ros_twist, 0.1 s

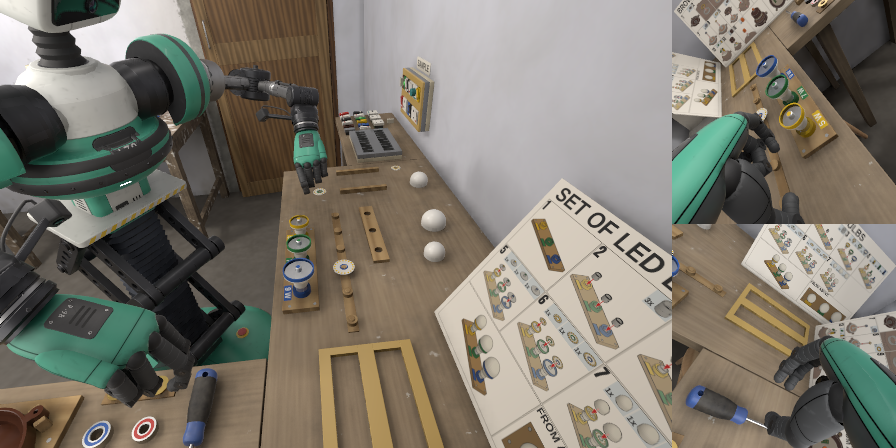R 506 -276 955, 1 1 -100, 89 45 1, 32, tips 15 23 124, 24 71 125, 6 70 125, -10 40 66, -22 39 59. L 385 242 894, 4 -1 -100, -53 85 -2, 30, tips 16 -16 107, 16 -78 108, 6 -44 74, -10 -40 66, -21 -40 60. Base. Camera 797 -351 1297, -40 71 -58, 89 46 -6

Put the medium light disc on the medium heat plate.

right_twist: {linear: {x: 0.000, y: 0.000, z: 0.000}, angular: {x: 0.00, y: 0.00, z: 0.00}}
right_gripper: {position: 0.032}
right_thumb: {thumb_x: 0.000, thumb_y: 0.000, thumb_z: 0.000}
right_index: {index_x: 0.000, index_y: 0.000, index_z: 0.000}
right_middle: {middle_x: 0.000, middle_y: 0.000, middle_z: 0.000}
right_ring: {ring_x: 0.000, ring_y: 0.000, ring_z: 0.000}
right_little: {little_x: 0.000, little_y: 0.000, little_z: 0.000}
left_twist: {linear: {x: -0.039, y: 0.116, z: -0.020}, angular: {x: 0.00, y: 0.00, z: 0.00}}
left_gripper: {position: 0.030}
left_thumb: {thumb_x: 0.000, thumb_y: 0.000, thumb_z: 0.000}
left_index: {index_x: 0.000, index_y: 0.000, index_z: 0.000}
left_middle: {middle_x: 0.000, middle_y: 0.000, middle_z: 0.000}
left_ring: {ring_x: 0.000, ring_y: 0.000, ring_z: 0.000}
left_little: {little_x: 0.000, little_y: 0.000, little_z: 0.000}
cmd_vel: {linear: {x: 0.000, y: 0.000}, angular: {z: 0.00}}
